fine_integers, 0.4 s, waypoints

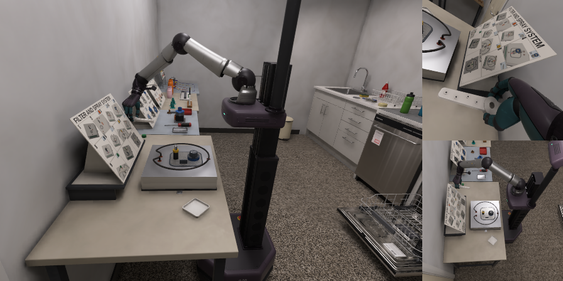R 637 -164 179, 0 0 -100, 46 89 0, 33, tips 15 22 124, 24 70 125, 6 70 125, -10 43 56, -22 42 51. Base. Camera 334 1086 589, -11 -91 -40, -99 9 6
63714,-16418,17910,7387,30499,18,3278,1511,2210,12430,2443,6963,12535,554,7013,12512,-1016,4318,5590,-2181,4170,5100,0,0,0

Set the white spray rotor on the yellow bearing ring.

63707,-16354,20494,7389,30529,32,1829,1696,3894,12034,2310,6082,12336,550,6297,12299,-1021,4298,5573,-2146,4168,5102,0,9,0
